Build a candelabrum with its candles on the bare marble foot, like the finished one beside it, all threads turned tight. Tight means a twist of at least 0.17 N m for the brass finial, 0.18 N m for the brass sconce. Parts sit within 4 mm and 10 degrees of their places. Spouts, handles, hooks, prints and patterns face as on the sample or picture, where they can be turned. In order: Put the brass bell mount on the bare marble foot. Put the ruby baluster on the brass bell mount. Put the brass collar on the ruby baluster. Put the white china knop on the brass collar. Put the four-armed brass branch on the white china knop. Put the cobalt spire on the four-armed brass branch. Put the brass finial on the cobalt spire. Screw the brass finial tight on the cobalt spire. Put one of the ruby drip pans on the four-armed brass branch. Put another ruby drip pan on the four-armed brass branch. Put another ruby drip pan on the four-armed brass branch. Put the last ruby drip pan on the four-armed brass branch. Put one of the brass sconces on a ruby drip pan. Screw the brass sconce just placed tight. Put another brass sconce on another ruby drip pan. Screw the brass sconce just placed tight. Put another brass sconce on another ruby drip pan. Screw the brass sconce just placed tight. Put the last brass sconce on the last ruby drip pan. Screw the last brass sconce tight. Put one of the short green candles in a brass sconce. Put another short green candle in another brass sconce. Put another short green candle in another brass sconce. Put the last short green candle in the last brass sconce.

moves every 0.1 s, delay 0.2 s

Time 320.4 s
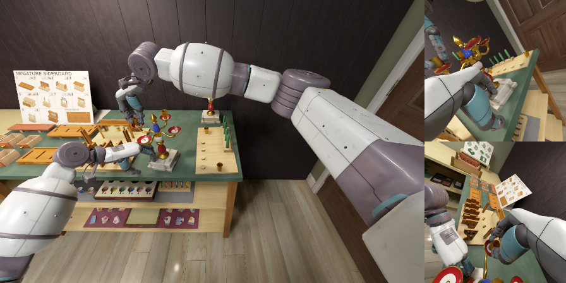C539 R424584386500600500413500550011t516543652i535574655m508575654e560545355 L429629367525593526431536437061t522483653i530401655m506401654e383623233 E476540

R499502503500516500500
R499502502500516500500
R499503502500515499500t508527490i496486495
R499502502500515499500
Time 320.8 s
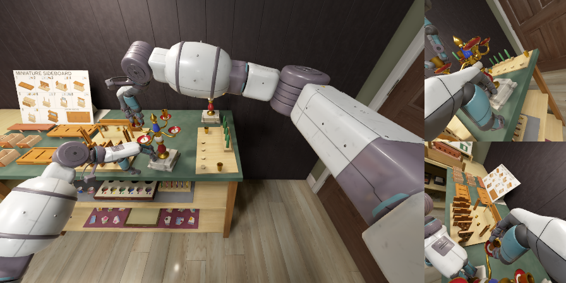C539 R424584386500600500426500567010t512544652i535572654m509576654e559543355 L429629367526593526431536437061t522483653i530401655m506401654e383623233 E476540

R499502502500516499500t510526491i497487495
R499502502500516500500e490494500
R500502502500516499500t512525491i497488495
R500502502499516499500
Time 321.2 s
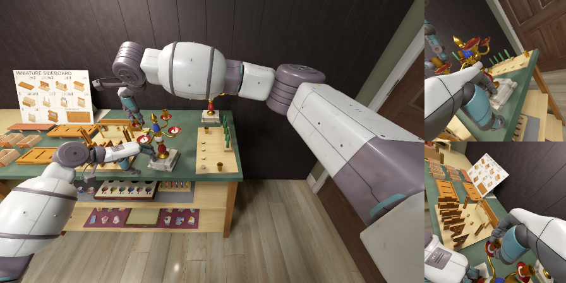C539 R424584386500600500443500582009t509544651i534571654m509576654e556542355 L429629367526593526431536437061t522483653i530401655m506401654e383623233 E476540

R499502501499515499500
R500502501500510499500t514524492i497490496
hold
Rt516524492i497490496m499485494
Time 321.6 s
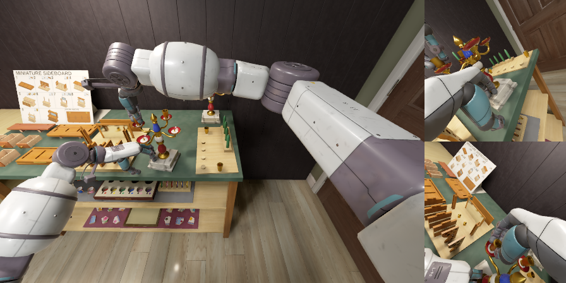C539 R424584386500600500460500592008t508545650i534570654m509577654e551540354 L429629367526593526431536437061t522483653i530401655m506401654e383623233 E476540

hold
hold
R500502502500500500500
Rt517525492i497489496
